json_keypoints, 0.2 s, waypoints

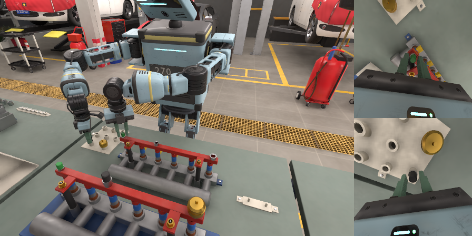R 466 -312 896, 1 -1 -100, 78 63 0, 32. L 487 -86 1002, 0 -1 -100, -64 77 -1, 23. Base. Camera 1019 341 1486, -80 -27 -54, -32 95 0
{"right": {"points": [465.1, -311.3, 1015.9, 445.8, -328.3, 895.9, 485.9, -295.6, 896.0]}, "left": {"points": [487.1, -84.7, 1121.9, 473.6, -69.4, 1001.7, 501.1, -102.7, 1002.1]}, "base": [0.0, 0.0, 0.000]}

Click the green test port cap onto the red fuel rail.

{"right": {"points": [464.5, -311.3, 1014.8, 457.4, -318.3, 894.8, 472.9, -305.7, 894.8]}, "left": {"points": [486.9, -84.6, 1122.4, 471.3, -66.9, 1002.2, 502.7, -104.9, 1002.6]}, "base": [0.0, 0.2, 0.000]}
